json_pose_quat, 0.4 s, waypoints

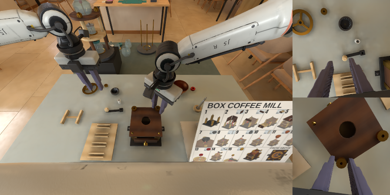R 380 -55 124, -1 0 -100, 69 72 0, 33. L 461 233 178, 0 0 -100, -1 -100 0, 38. Base. Head 0 54. Camera 143 0 538, 58 0 -81, 0 -100 0
{"right": {"position": [0.380, -0.055, 0.124], "rotation": [0.004, -0.372, -0.928, 0.000], "gripper": 0.033}, "left": {"position": [0.461, 0.233, 0.178], "rotation": [0.000, 1.000, -0.006, 0.000], "gripper": 0.038}, "base": [0.000, 0.000, 0.000], "head": [-0.002, 0.949]}

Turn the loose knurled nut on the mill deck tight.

{"right": {"position": [0.379, -0.054, 0.124], "rotation": [0.001, 0.067, -0.998, 0.000]}, "left": {"position": [0.460, 0.234, 0.179]}}
